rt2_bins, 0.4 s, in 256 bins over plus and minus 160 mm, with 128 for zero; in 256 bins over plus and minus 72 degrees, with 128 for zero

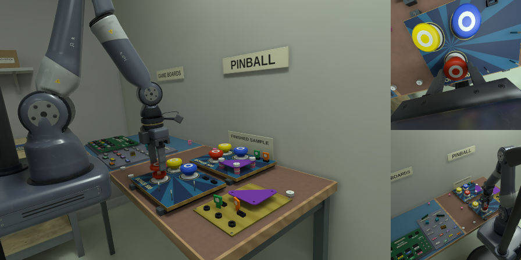R 316 -72 63, 0 0 -100, -2 -100 0, 53. Base. Camera 12 -725 312, 56 80 -21, 80 -59 -9

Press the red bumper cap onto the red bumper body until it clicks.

0 128 128 118 128 128 128 156 128 128 128
